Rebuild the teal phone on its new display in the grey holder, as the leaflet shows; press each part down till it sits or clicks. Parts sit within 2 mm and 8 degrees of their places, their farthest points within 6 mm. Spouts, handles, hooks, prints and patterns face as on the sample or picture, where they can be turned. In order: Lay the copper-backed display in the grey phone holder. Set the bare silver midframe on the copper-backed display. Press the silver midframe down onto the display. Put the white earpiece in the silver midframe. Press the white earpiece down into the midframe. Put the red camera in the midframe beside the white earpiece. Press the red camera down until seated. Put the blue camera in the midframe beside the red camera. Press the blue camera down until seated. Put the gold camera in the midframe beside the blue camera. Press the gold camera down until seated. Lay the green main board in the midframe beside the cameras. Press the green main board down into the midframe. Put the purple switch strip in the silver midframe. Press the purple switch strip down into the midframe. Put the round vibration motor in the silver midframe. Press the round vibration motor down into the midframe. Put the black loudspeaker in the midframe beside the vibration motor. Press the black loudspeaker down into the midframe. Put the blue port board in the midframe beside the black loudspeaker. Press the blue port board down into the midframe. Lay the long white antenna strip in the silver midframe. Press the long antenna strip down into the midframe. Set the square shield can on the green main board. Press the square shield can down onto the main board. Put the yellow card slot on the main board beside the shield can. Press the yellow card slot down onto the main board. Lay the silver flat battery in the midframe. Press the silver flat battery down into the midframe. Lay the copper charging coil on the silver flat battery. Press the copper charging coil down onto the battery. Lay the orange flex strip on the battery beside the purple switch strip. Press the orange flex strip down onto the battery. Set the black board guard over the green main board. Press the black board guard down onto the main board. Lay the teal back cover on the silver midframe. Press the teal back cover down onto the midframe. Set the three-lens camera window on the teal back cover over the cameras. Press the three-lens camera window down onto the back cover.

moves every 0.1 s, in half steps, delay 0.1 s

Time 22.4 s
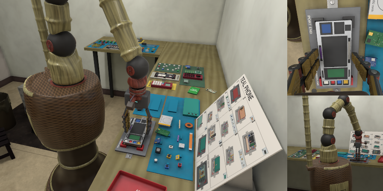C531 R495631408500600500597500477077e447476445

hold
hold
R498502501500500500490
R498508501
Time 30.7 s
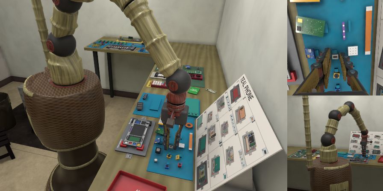C531 R529635390500600500596500472021e467492433

hold
hold
hold
hold
hold
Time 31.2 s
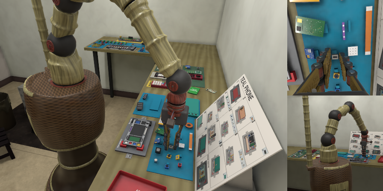C531 R529635390500600500596500472016e467492433

hold
hold
R496484502
R496462500
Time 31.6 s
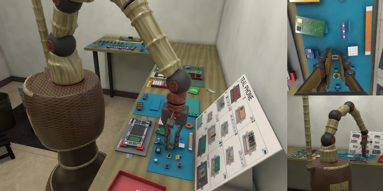C531 R529635390500600500596500472014e467492433

R478446501500498500500
R448444502
R415458507500496500500
R394476505
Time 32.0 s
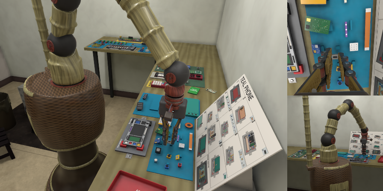C531 R525627390500600500596500473014e462486436

R384492508
R382498507501498502500
R388500506499496503500
R399504506
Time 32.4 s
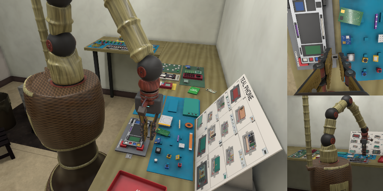C531 R503625391501600500597499475014e448478438

R417510506501498502500
R436522506501498502500
R461522501
R482512500
